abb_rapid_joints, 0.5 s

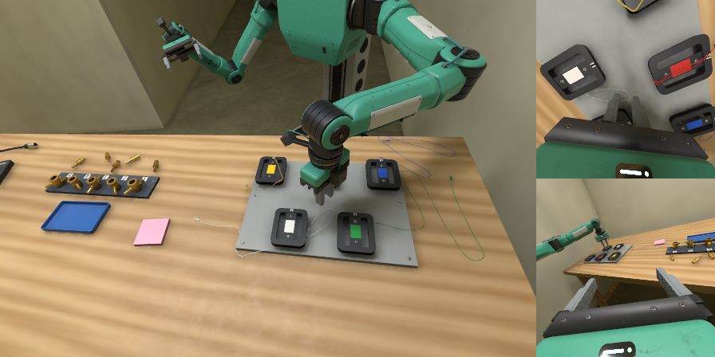R joints 26 27 8 114 -86 79 -26, 574 -229 185, 39 91 -16, 90 -41 -14, 110. L joints 84 55 -77 73 -96 97 105, 675 484 67, 0 1 -100, -100 2 0, 23. Torso joints 495. Camera 1005 723 586, -40 -55 -74, -71 70 -13
T_ROB_R: MoveAbsJ [25.8,27.1,8.1,114.1,-86.1,79.1,-25.9], vmax, fine, tool0;
T_ROB_R: g_MoveTo 110.0;
T_ROB_L: MoveAbsJ [84.3,55.3,-76.9,72.7,-96.3,96.8,105.5], vmax, fine, tool0;
T_ROB_L: g_MoveTo 23.2;
Set_torso [494.7];

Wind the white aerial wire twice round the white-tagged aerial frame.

T_ROB_R: MoveAbsJ [25.8,27.1,8.2,114.1,-86.1,79.1,-26.0], vmax, fine, tool0;
T_ROB_L: MoveAbsJ [85.1,53.5,-77.2,70.4,-96.4,96.8,46.0], vmax, fine, tool0;
